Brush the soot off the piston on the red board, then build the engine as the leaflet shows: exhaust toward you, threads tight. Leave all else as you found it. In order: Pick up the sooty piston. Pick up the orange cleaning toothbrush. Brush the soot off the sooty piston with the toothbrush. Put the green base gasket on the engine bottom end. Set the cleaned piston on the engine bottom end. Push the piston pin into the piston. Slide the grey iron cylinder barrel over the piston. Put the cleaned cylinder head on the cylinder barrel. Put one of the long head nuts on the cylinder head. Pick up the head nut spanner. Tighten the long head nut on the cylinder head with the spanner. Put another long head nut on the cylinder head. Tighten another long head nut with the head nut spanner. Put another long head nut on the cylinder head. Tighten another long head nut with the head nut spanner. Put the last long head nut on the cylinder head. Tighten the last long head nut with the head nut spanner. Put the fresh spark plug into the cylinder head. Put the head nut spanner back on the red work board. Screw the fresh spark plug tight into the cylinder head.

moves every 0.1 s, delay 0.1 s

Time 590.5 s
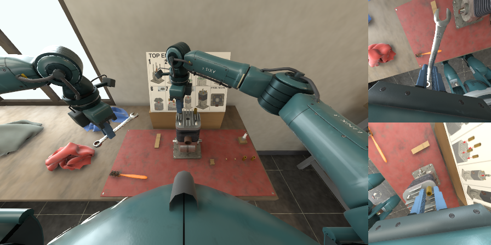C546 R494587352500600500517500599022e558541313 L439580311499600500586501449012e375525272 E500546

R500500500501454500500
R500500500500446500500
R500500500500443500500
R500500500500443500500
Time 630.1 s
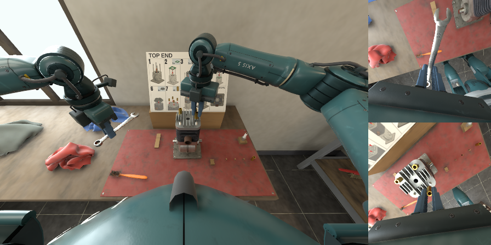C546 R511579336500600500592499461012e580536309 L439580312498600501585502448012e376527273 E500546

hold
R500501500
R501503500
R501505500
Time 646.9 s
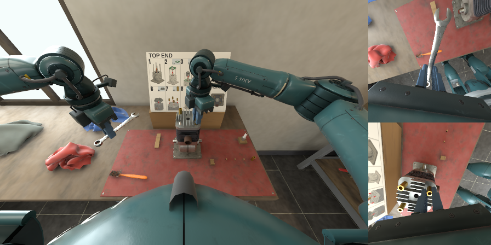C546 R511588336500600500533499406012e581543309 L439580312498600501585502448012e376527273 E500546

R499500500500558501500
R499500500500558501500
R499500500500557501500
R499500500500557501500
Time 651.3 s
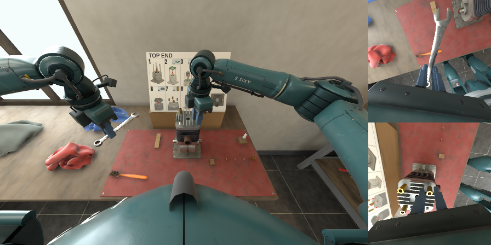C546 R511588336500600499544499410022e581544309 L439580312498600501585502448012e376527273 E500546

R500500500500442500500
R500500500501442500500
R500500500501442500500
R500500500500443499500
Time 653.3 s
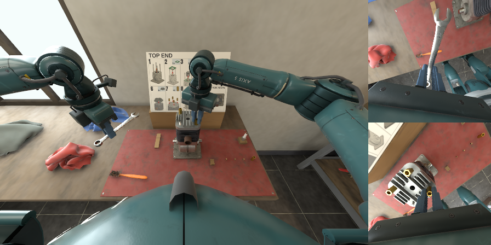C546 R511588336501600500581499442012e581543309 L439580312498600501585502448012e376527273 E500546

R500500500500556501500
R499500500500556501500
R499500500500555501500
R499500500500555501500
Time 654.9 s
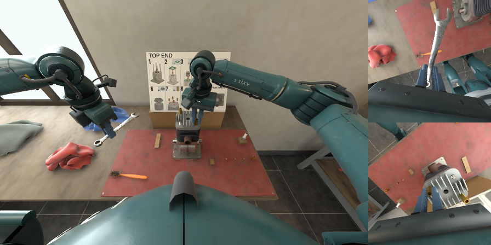C546 R511588336500600500406500533012e581546309 L439580312498600501585502448012e376527273 E500546

R500500501500522500500
R500500501500522500500
R500500501501522500500
R500500501501521500500
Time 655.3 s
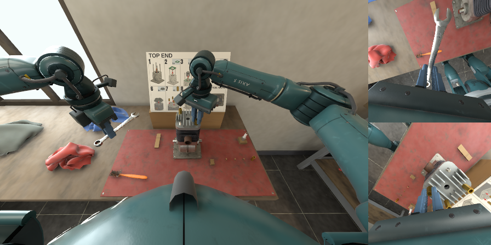C546 R511588336500600500420500561012e580547309 L439580312498600501585502448012e376527273 E500546

R500500500500514501500
R500500500500507501500
hold
hold
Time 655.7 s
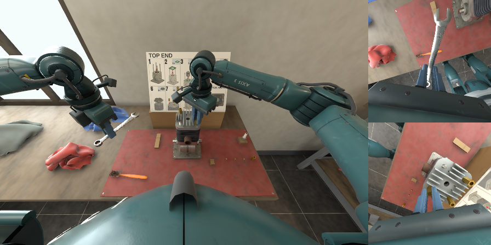C546 R511588336500600500431500572012e580547309 L439580312498600501585502448012e376527273 E500546

R500500500500501500516
hold
hold
hold
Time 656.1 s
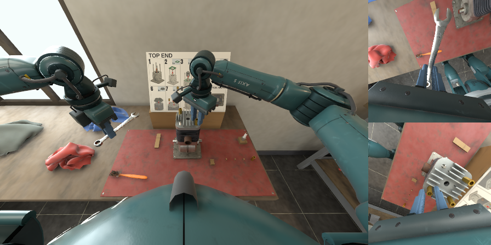C546 R511588336500600500432500573028e580547309 L439580312498600501585502448012e376527273 E500546

hold
hold
R500490500e501486501
R500479500e502477501 L501500500
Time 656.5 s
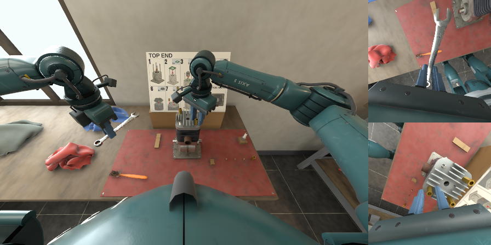C546 R511588336500600500432500573028e580547309 L439580312498600501585502448012e376527273 E500546

R501473500500498500503e501476501 L505500500500497500500
R503475499500496500500 L511500501500493500500
R507485499500493500500e508482497 L519500503500488500500
R511496499500489500500e513487495 L526499504500484499500
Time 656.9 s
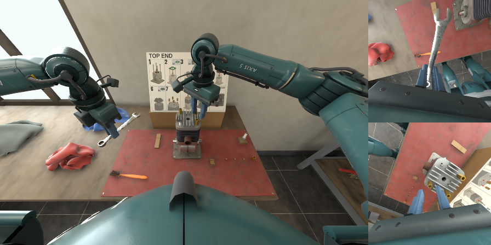C546 R512578335500600501429499570031e581539309 L442580312498600500589502454012e377526275 E500546

R516506498500483500500 L534500505500480499500
R520511497500477500500 L541500506500475499500
R526515497500471500500 L549500507501470500500
R532518496500466500500 L555500508501466500500
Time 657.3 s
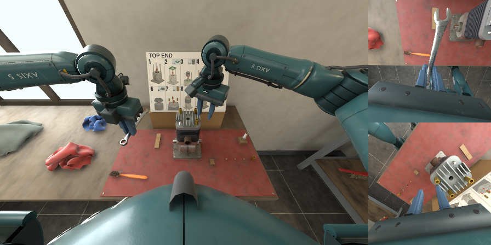C546 R519580335500600501412499548031e587537307 L457580315499600500599501484012e386523286 E500546

R537521495500460500500 L562500509501462499500e553487536
R541523494500455499500 L565500510500459498500e559488532
R545526493500450499500 L563501509500460499500e559489526
R547527493500448500500 L558501509501464499500
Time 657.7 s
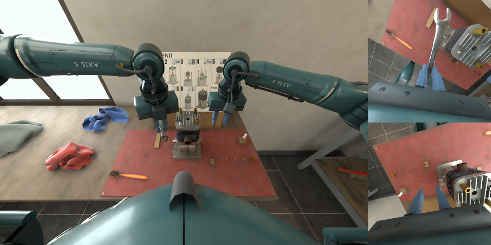C546 R535589332500600500401500490031e600541299 L483580319499600500592501539012e408518301 E500546

R548527493500446500500 L551500508501468499500
R549528493500445499500 L544500507500472499500
R549528493500445499500 L535500505500477499500
R547527493500446500500 L528500504501482499500
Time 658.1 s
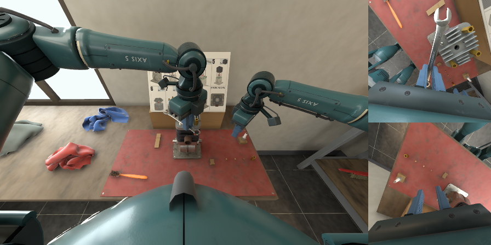C546 R556601330500600500437499423031e615546286 L504581322500600500566501575012e429516308 E500546

R545525494500450500500 L520499503501487499500
R541523494500454499500 L514499502500492500500
R536520495500459499500 L507500502500496500500
R531517496500465500500
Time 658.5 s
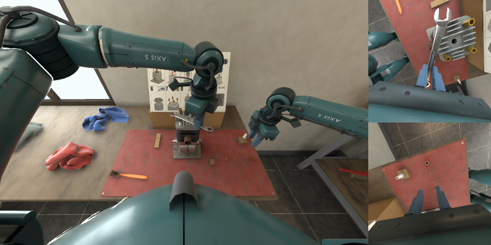C546 R574612327500600499502499400031e624547273 L512581323500600500553500585012e438515309 E500546

R526515496500471500500 L499500500
R521513497500476499500
R516516498500482499500
R512521499500487500500
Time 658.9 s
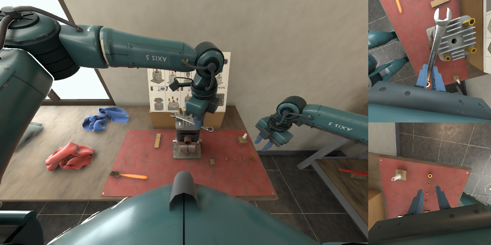C546 R584618326500600499541499409031e627548267 L512581323500600500552500585012e439515309 E500546

R507532499500492500500
R503540499500496500500
R501537500
R500526500
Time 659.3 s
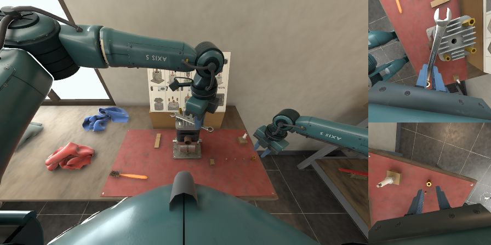C546 R587632325500600499550499413031e627551267 L512581323500600500552500585012e439515309 E500546

R500514500
hold
hold
hold
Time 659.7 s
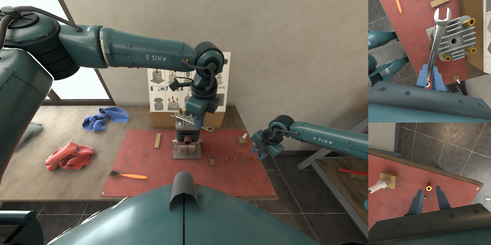C546 R587637325500600499550499413031e626554268 L512581323500600500552500585012e439515309 E500546

hold
hold
R500500500
hold
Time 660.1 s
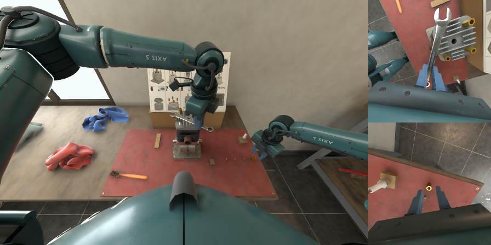C546 R587637325500600499550499413031e626554268 L512581323500600500552500585012e439515309 E500546

hold
R499507500500499500500
R498515501
R498518501500499500500
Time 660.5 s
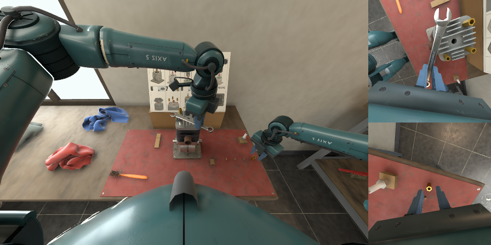C546 R586639326500600499551499414031e625554268 L512581323500600500552500585012e439515309 E500546

R500515501500499500469
R500509500
hold
hold
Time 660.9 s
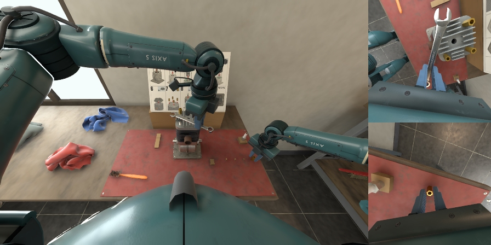C546 R586644326500600499551499414015e624557270 L512581323500600500552500585012e439515309 E500546

hold
hold
hold
hold
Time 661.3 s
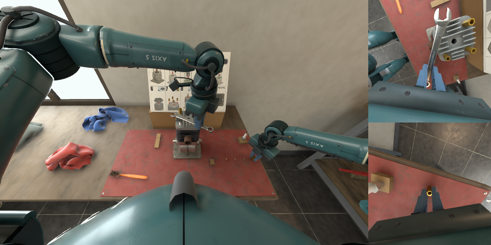C546 R586644326500600499551499414012e624557270 L512581323500600500552500585012e439515309 E500546

R500490500
R500480500 L502500500
R500472501500499500500 L510500499
R500469503500497500500e504486498 L521501498500499500500
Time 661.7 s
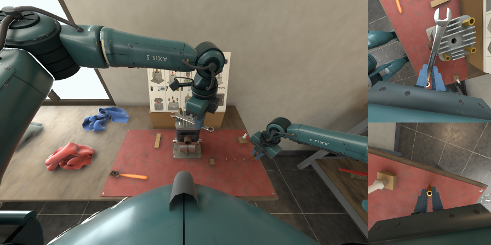C546 R586639326500600499551499414012e625555269 L512581323500600500552500585012e439515309 E500546

R502468507500493500500 L536501497500498500500
R502468510500488500500 L547501496
R503463515499482500500 L551502496500499499500
R503457519500478500500 L547502496500498499500
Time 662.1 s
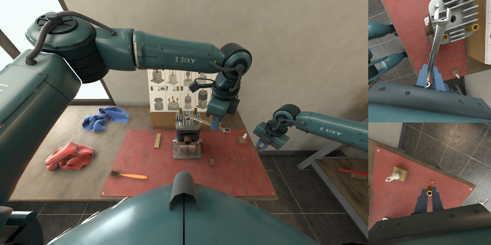C546 R587625329500600500562500422012e626550268 L528581322500600500551500586012e453517308 E500546

R502451521500475500500 L534504498
R503449521500474499500 L521507499
R503453520500477499500 L508513501
R502462517499481500500 L500515502
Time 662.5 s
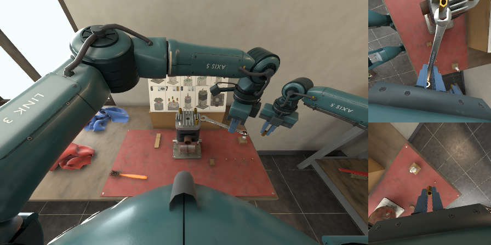C546 R588604338500600500586500449012e625545272 L541584321501600499549500587012e467520306 E500546

R501474512499486500500 L498511501
R501483508500491500500
R501492503
R501497501500499500500
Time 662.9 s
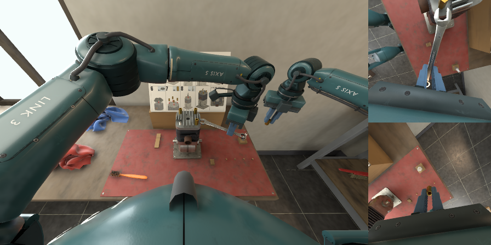C546 R589594343500600499594500466012e623542276 L541587321501600499549500587012e468522306 E500546

R500500500
hold
hold
hold
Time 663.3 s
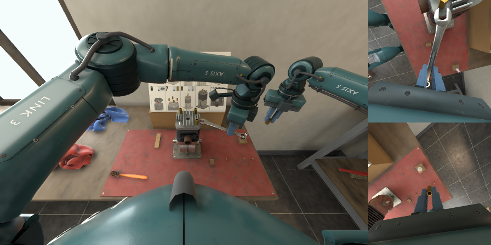C546 R589594343500600499594500466012e623542276 L541587321501600499549500587012e468522306 E500546

L498499500
L496500501
L495500501
L495500502
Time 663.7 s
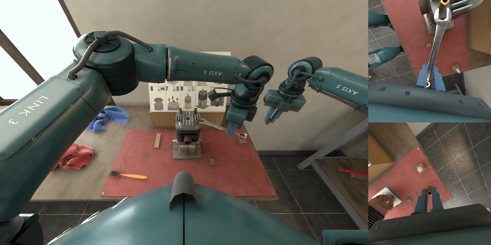C546 R589594343500600499594500466012e623542276 L540587321501600500549500587012e467522306 E500546

L495499502
L494500501
L493500501
L492500503
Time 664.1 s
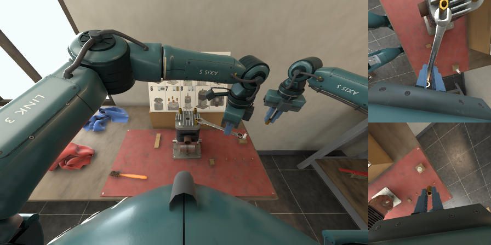C546 R589594343500600499594500466012e622542276 L538587322501600500551500586012e464522307 E500546

L500500500500500500500
L505500497500500500500
L504500498
hold
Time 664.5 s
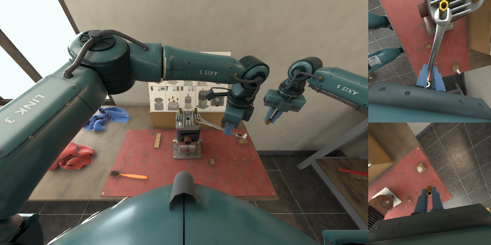C546 R589594343500600499594500466012e623542276 L538587322501600500551500586012e465522307 E500546

hold
hold
hold
L500499500499498501500
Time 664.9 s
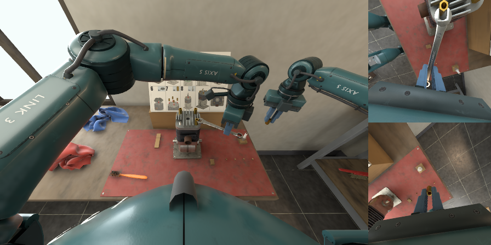C546 R589594343500600499594500466012e623542276 L538587322501600500550500586012e465522307 E500546

L501499500497497501500
L501499499497497501500
hold
L499500498499499500500
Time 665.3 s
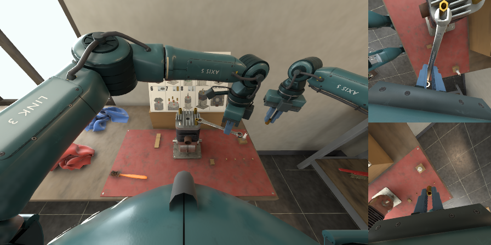C546 R589594343500600499594500466012e623542276 L538587322500600497549503587012e466522307 E500546

L497500499
L495500499
L495500500
L495500500
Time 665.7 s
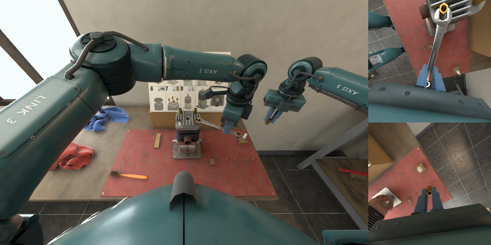C546 R589594343500600499594500466012e623542276 L537587322500600497549503587012e465522307 E500546

L495500500
L495500500
L495500499
L495500499
